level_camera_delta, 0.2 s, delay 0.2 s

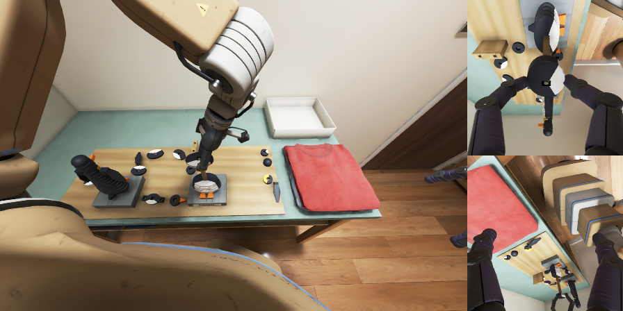R 405 293 108, -28 96 -1, -50 -15 -85, 126, tips 0 -74 146, 0 74 147. L -94 352 266, -40 92 2, 3 3 -100, 44, tips 0 32 145, 0 -28 145. Base. Head 20 52. Camera 1358, 0 79 61, 100 0 0

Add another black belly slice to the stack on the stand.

R500500500500500500500 L500550500500500500485t500466487i500545477 B500500500 E499500
